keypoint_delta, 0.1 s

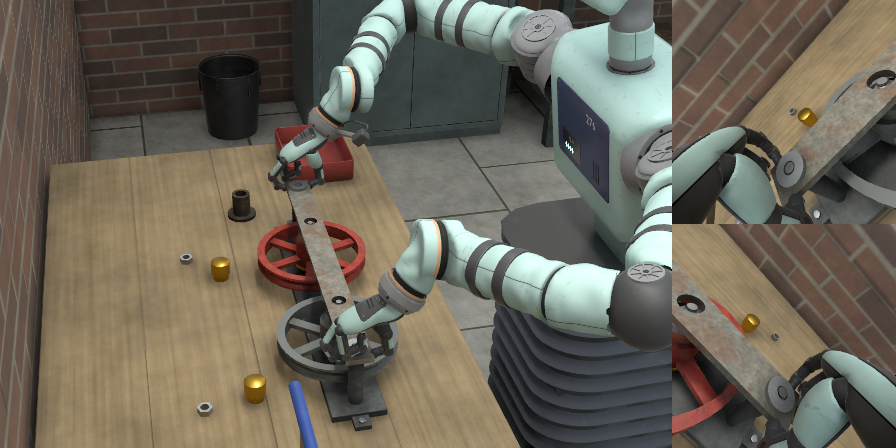R -64 877 1498, 0 100 0, -98 0 -21, 21, tips 13 17 91, 14 62 91, 5 38 52. L 33 876 1039, 0 100 0, 98 0 22, 21, tips 15 -16 91, 16 -62 92, 5 -38 53. Base. Camera 970, 0 53 85, 100 0 0

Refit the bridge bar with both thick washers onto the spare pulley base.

R501507499485499496515499503t503519493i504481491m500500500 L500507502485499496515499503t502480493i502520491m500500500 B500500500
